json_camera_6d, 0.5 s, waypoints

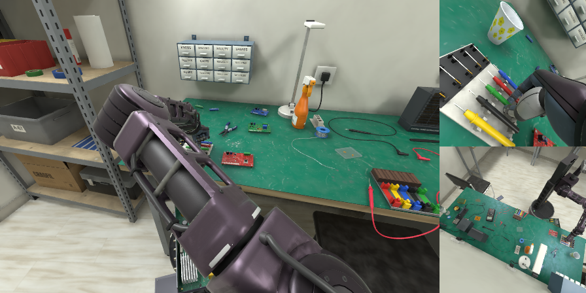R -79 1 731, 12 83 54, 21 -55 81, 0, tips 13 31 104, 13 48 106, 6 37 57, -8 34 52, -17 34 47. Base. Head -54 36. Camera 443, 0 -82 -57
{"arm": {"position": [-0.079, 0.001, 0.731], "rotation": [-0.970, -0.020, 0.243, 0.213, -0.553, 0.805], "gripper": 0.000, "thumb": [0.013, 0.031, 0.104], "index": [0.013, 0.048, 0.106], "middle": [0.006, 0.037, 0.057], "ring": [-0.008, 0.034, 0.052], "little": [-0.017, 0.034, 0.047]}, "base": [0.000, 0.000, 0.000], "head": [-0.937, 0.624]}

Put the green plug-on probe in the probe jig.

{"arm": {"position": [-0.040, -0.042, 0.684], "rotation": [-0.970, -0.020, 0.243, 0.213, -0.554, 0.805], "gripper": 0.001, "thumb": [0.014, 0.043, 0.100], "index": [0.015, 0.034, 0.101], "middle": [0.006, 0.037, 0.054], "ring": [-0.008, 0.033, 0.049], "little": [-0.018, 0.033, 0.044]}, "base": [0.000, 0.000, 0.000], "head": [-0.937, 0.624]}
